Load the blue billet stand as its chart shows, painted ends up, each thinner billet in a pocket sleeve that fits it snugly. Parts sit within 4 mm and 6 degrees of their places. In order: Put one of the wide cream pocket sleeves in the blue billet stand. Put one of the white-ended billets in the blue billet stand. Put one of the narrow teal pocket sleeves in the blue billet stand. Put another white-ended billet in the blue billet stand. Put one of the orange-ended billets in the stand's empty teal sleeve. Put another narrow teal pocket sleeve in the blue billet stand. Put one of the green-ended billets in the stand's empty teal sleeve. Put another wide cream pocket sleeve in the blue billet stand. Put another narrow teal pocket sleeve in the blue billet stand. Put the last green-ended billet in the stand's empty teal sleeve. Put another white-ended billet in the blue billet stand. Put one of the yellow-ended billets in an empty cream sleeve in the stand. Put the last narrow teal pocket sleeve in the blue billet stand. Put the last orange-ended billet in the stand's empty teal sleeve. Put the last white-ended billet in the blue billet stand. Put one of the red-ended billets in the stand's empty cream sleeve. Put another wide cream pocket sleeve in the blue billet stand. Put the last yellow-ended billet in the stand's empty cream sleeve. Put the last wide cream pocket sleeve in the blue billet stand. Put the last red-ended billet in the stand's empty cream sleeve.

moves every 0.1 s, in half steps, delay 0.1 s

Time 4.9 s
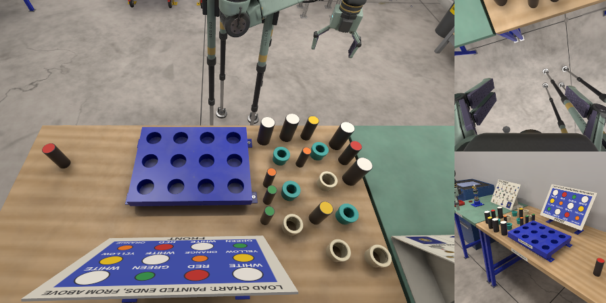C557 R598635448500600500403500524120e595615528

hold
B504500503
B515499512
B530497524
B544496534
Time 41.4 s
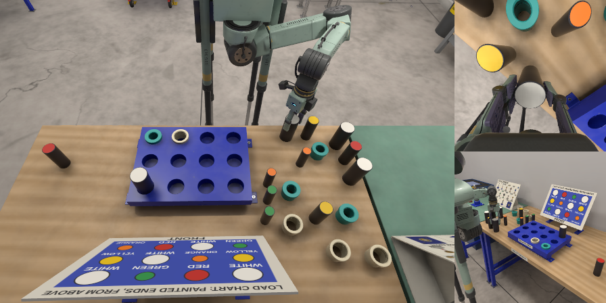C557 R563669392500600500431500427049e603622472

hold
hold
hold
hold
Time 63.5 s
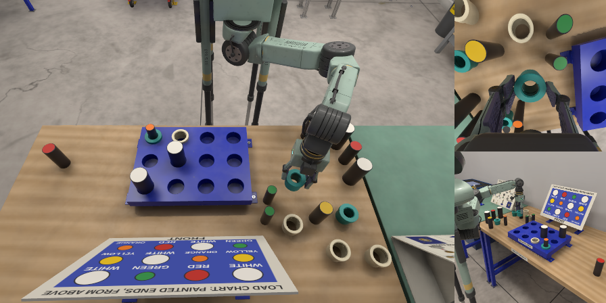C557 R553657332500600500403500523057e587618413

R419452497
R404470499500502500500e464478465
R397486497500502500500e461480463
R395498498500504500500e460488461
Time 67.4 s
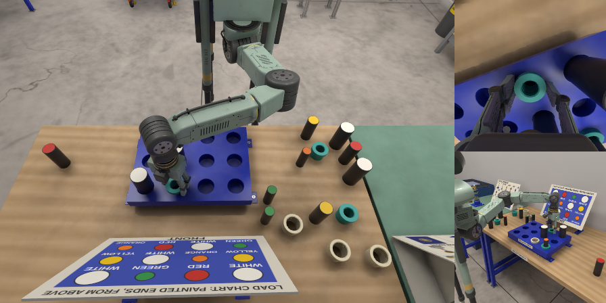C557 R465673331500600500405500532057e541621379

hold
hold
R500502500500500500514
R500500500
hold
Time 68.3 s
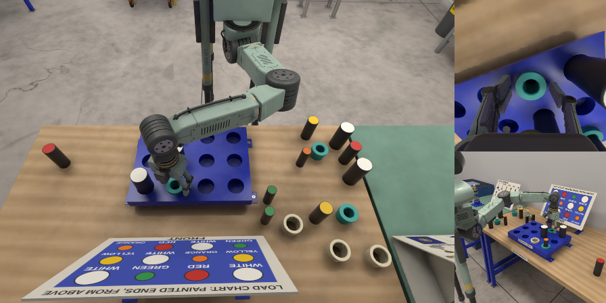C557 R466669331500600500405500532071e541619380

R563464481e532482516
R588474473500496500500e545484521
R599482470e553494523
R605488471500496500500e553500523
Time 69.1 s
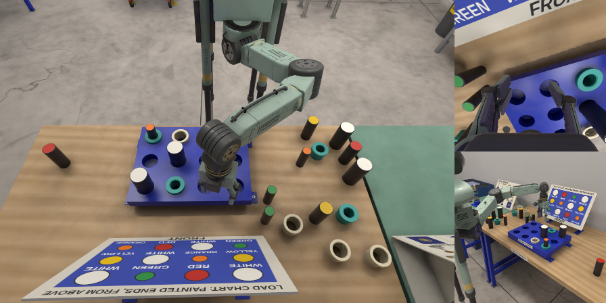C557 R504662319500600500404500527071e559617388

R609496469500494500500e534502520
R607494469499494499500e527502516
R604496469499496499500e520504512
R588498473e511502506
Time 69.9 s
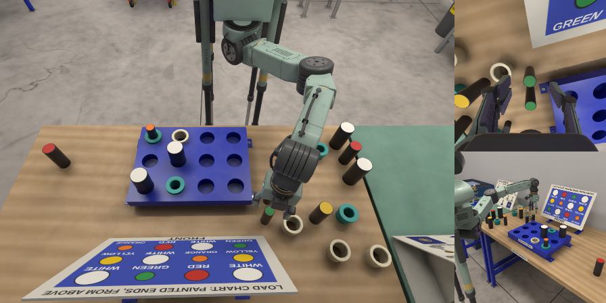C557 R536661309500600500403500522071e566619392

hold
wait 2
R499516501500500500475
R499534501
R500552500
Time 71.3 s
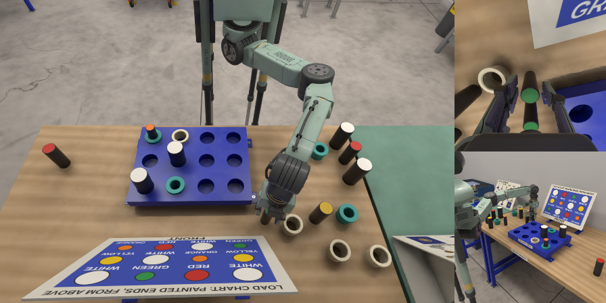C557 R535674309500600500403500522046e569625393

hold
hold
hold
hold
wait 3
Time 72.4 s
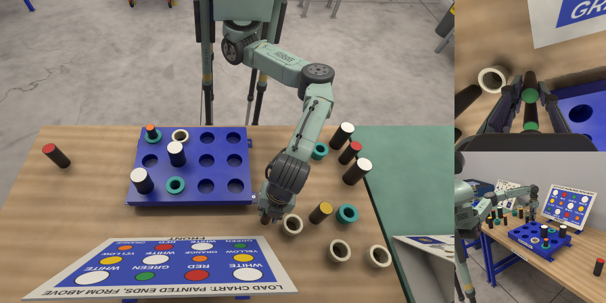C557 R535674309500600500403500522029e569625393

R500496500
R497476500
R492454500
R469442497500502500500
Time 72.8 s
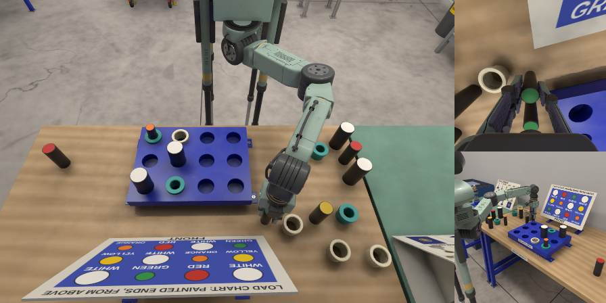C557 R535672309500600500403500522028e568623392

R442444495e461470482
R417454494500502500500e451470478
R402458497499502499500e445476475
R398464504500504500500e447482477
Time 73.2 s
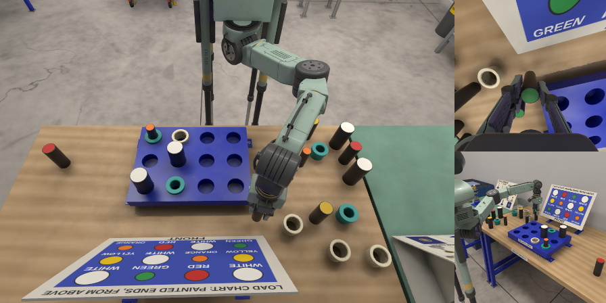C557 R522662309500600500403500524028e559618388

R395468510500504500500e448484478
R394472517500504500500e451482484
R398474524500506500500e455486485
R400474532e459484489
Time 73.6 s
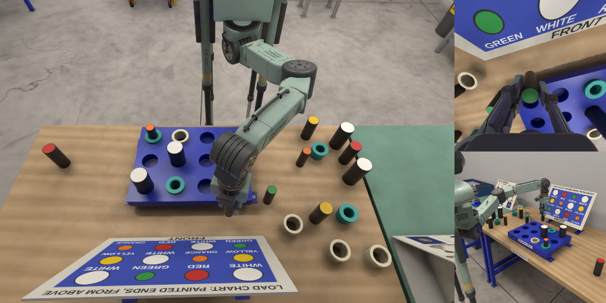C557 R501656311500600500404500526028e548615384

R403474538499504501500e463484491
R403476547499506501500e465484492
R406478552e466486494
R414484555500504500500e470488495
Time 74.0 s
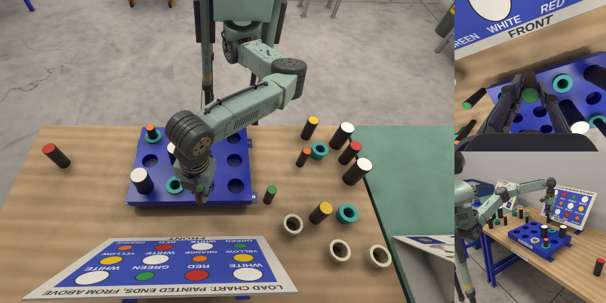C557 R481652320500600499405500530028e541612383

R421492557e473490495
R440504547501502501500e483496497
R463514531e490504496
R486510514e497504497
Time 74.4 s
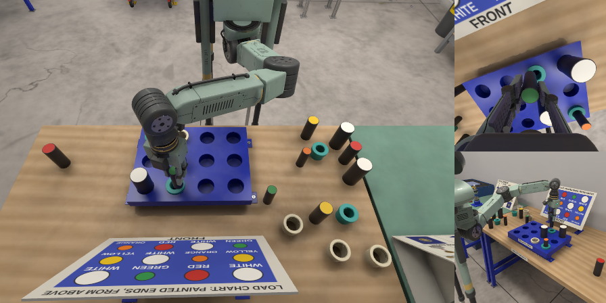C557 R466652330500600499405500532028e538611382

R496502504e499502499
Re500498500
hold
hold
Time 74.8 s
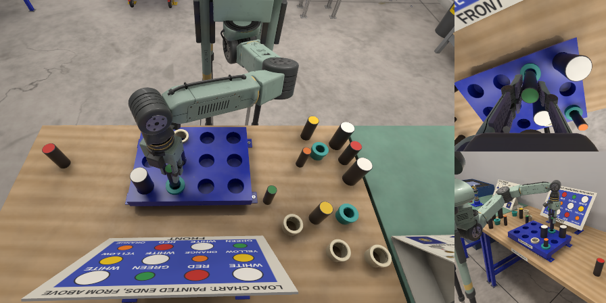C557 R465653331500600500405500532028e538611382

R500502500
R499506499
R499512499
R499514501
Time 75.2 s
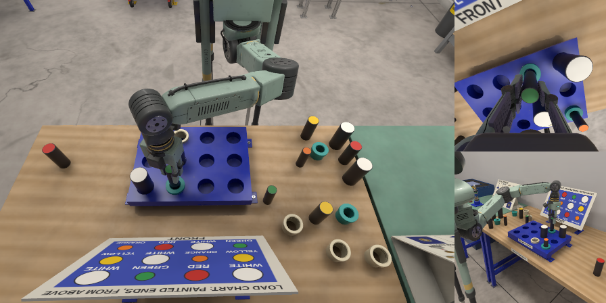C557 R465654331500600500405500532028e538612381

R501514501
R501514501
R500522500
R499530501
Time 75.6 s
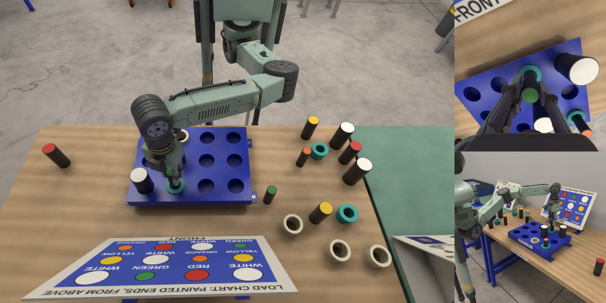C557 R465658331500600500405500532028e539615381

R500536500
R500534500e507510499
R500522500
R500510500
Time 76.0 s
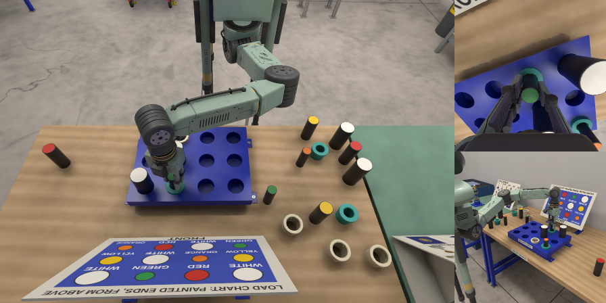C557 R465666331500600500405500531028e540617380

R501504501
hold
hold
R500500500500500500540
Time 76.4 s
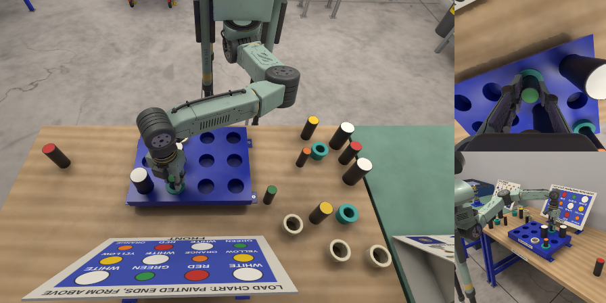C557 R465667331500600499405500532028e540618380

R500500500500500500540
R500498500500500500540
R500492500500500500540
R500474500500500500534
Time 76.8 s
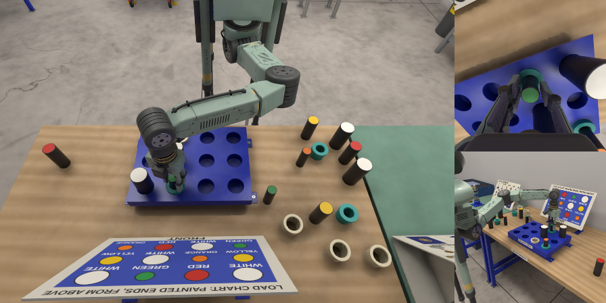C557 R465666331500600499405500531045e540617380

R501458501
R507448499
R520448495
R545464487e520480514
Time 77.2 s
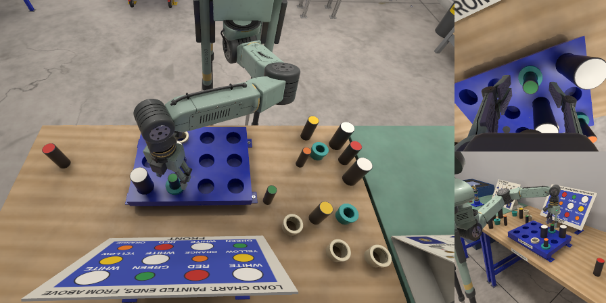C557 R466658331500600499405500532074e540614381

R571478478e538486519
R591490473500502500500
R601496472
R601504472
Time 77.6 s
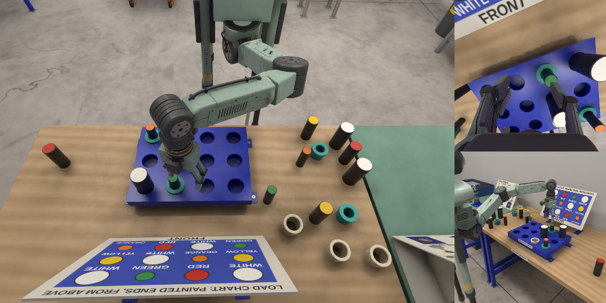C557 R481653326499600499405500532074e549613385

R601506472e548506521
R599508470501502499500e542504520
R604508469e539506520
R601508472e534510515
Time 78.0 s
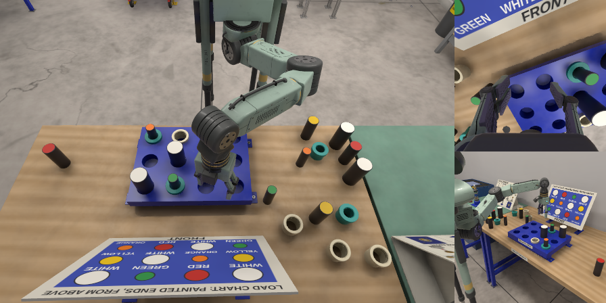C557 R502655320499600500406499533074e559615389

R601508472499502499500e532510516
R601508472e529506516
R599508470e522508512
R601508472e518508507
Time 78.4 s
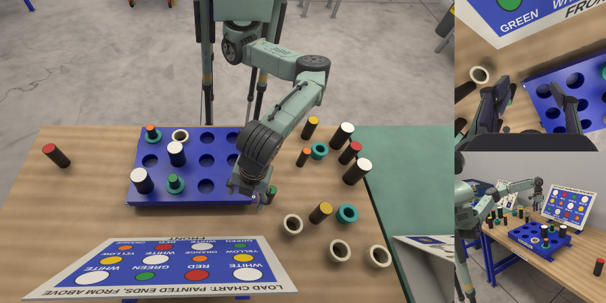C557 R523656314499600500406500534074e565617392

R601508472501502499500e511508506
R601508472e506508500
R598508472e501508499
R585508476e499506496
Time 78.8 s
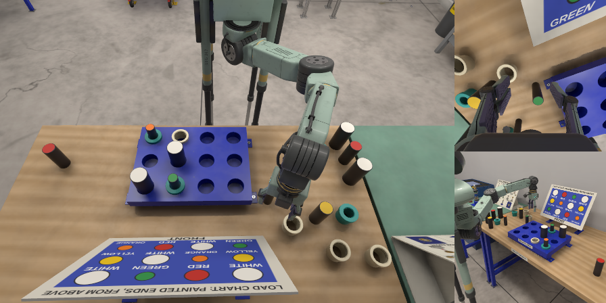C557 R543658308499600500406499535074e566619392

R567506480
R536502488
hold
hold
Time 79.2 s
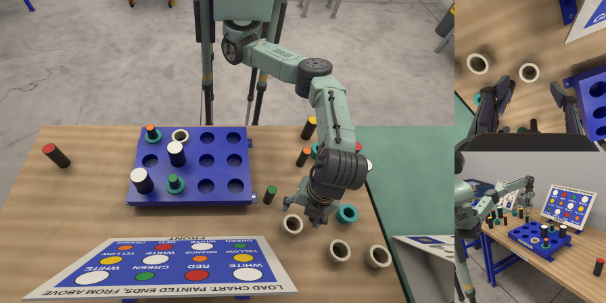C557 R555659304499600500406499535074e565620391

hold
R499528499
R499558499
R499588499
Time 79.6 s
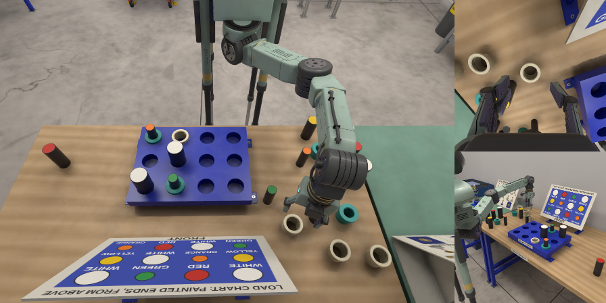C557 R555662304500600500406500535074e567622392

R500592500e523540506
R500574500
R500550500
R499524499
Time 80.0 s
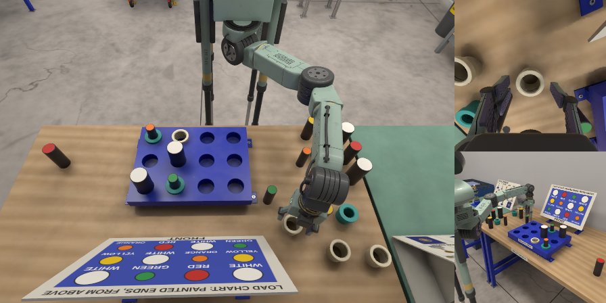C557 R555679304500600500406500535075e570630393

hold
hold
hold
R500500500500502500473
hold
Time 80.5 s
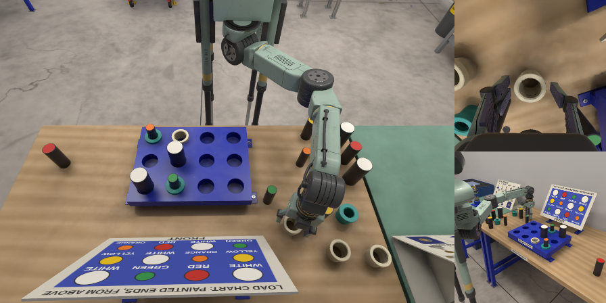C557 R555681304500600500406500535074e571630392

hold
hold
hold
hold
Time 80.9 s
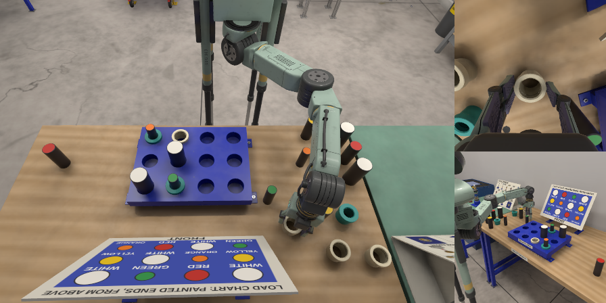C557 R555681304500600500407500536058e571630392

hold
hold
hold
hold
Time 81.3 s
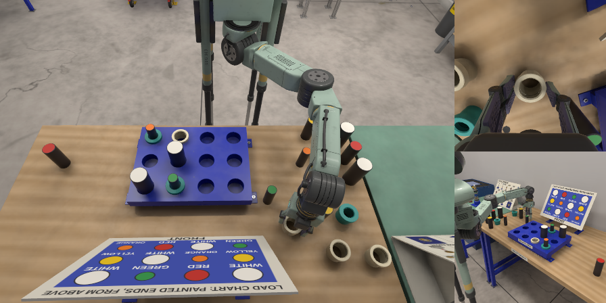C557 R555681304500600500407500536057e571630392

R500484500
R500458500
R496428504500498500500
R488408514e490452504
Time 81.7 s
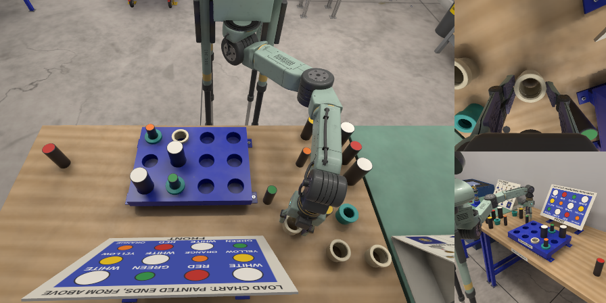C557 R555675304500600500407500536057e569627392

R477408528500494500500e501448516
R464416546500490500500e515452527
R448436561500484500500e525462534
R438454574501478501500e529470539
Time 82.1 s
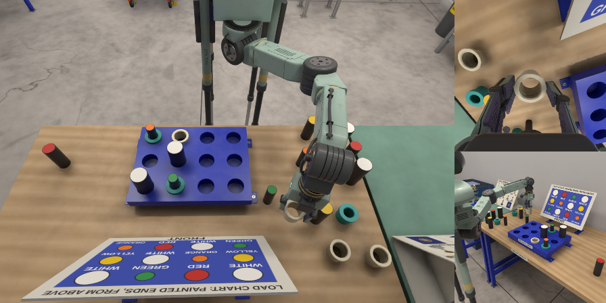C557 R549657311500600499405501531057e572617398

R431470581501472501500e530476540
R428482584501470501500e528480537
R428492584503468503500e524482533
R425498587503466503500e519482531
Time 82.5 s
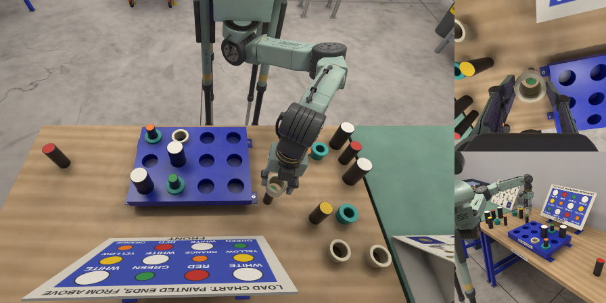C557 R535652328501600499401501512057e578612406

R428504584501468501500e515484527
R428510584501470501500e511486523
R431520581501474501500e510488519
R435536577503480503500e507494513
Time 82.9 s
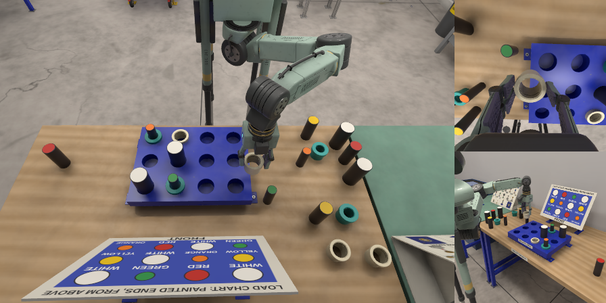C557 R520653345501600499401501489057e581609411

R450546560503486503500
R468548536501492501500
R487536515501496501500
R494520506
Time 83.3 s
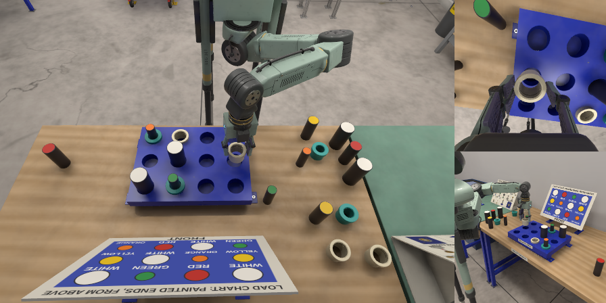C557 R512661356501600499402501481057e582610412

hold
hold
hold
R500506497
R501514496
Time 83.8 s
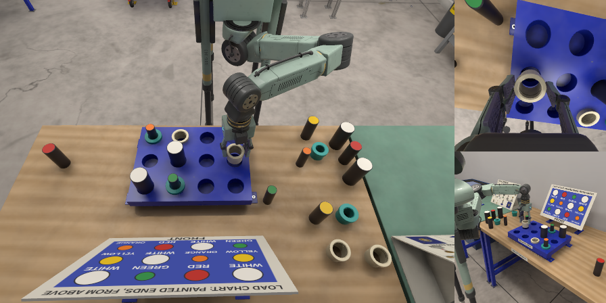C557 R511663356500600500402500480057e582611411

R500518497
R500518500
R500518500
R500518500
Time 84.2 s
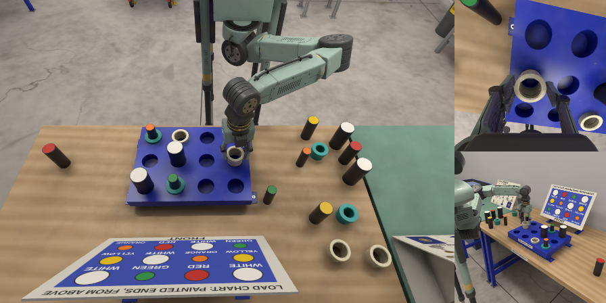C557 R511666356500600500402500480057e583613411

R500528500
R500536500
R500532500e501506499
R500518500
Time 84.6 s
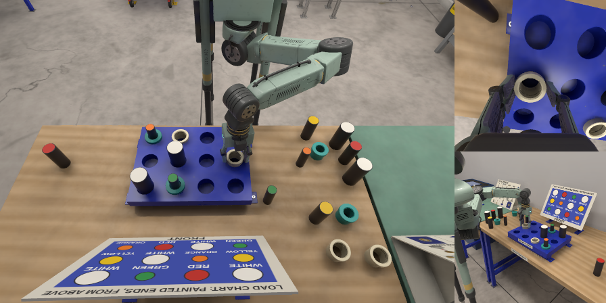C557 R511673356500600500402500480057e583615410

hold
hold
R500502500500500500518
hold
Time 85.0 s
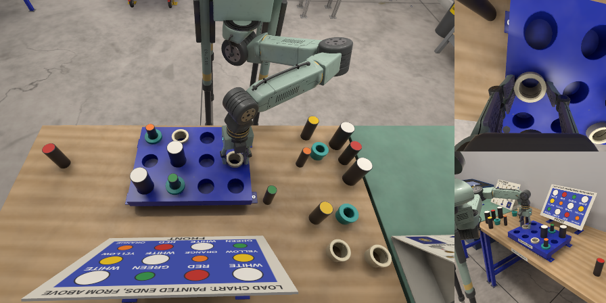C557 R511673356500600500402500480057e583615410

R500500500
R501494499
R503478500
R510464502
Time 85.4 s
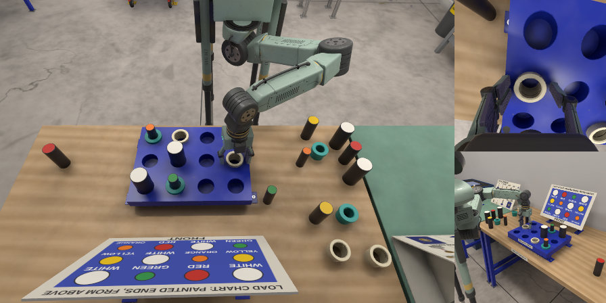C557 R511673355500600500402500480075e583614411

R532458508500502500500
R558462514500504500500
R579470518500506500500e539500560
R593478521500510500500e541504569
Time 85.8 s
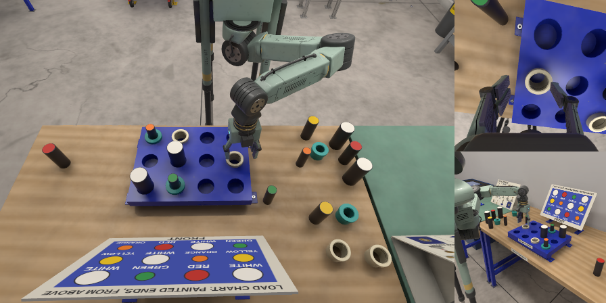C557 R520665357500600499402500482075e588613419

R600484523501512499500e543514570
R604486524501512499500e538514571
R604490524501512499500
R603490523500514500500
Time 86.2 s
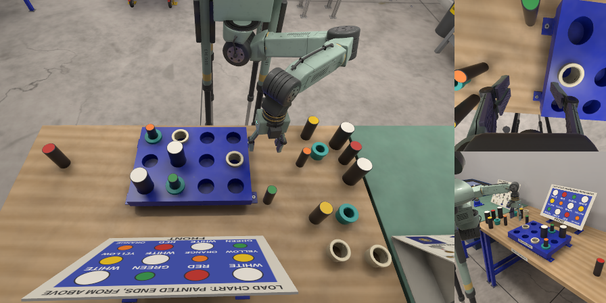C557 R540661362500600500400500490075e597616434

R603490523500514500500e526520564
R603490523501514499500e519510563
R601490524501512499500e509484567
R600492523501512499500e506484564
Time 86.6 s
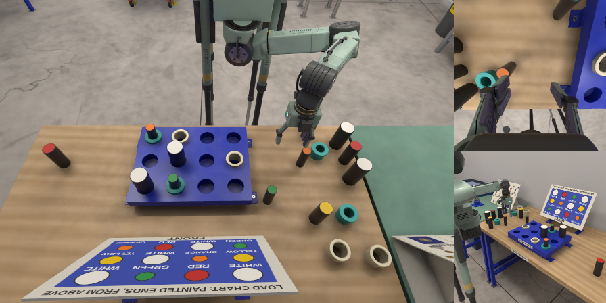C557 R562659367499600500400499501075e601618447

R603490523501512499500e506496555
R599492521500510500500e508510545
R585492518499508499500e505508534
R568494515e500492528
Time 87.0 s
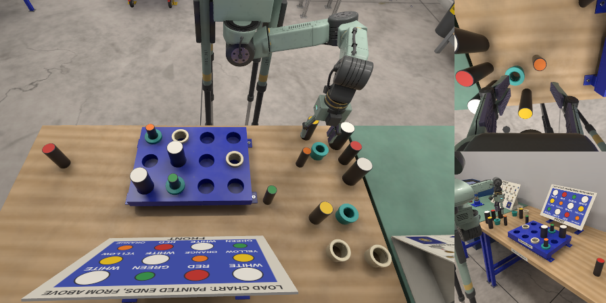C557 R582657371499600500400499508075e603619457

R537496509e497486517
R514498503501500499500
hold
hold
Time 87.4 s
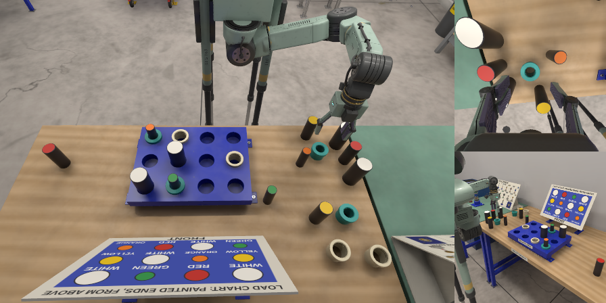C557 R589657373500600500400500510075e602617459

R499520499
R497542497
R500566497
R501578499e510538507
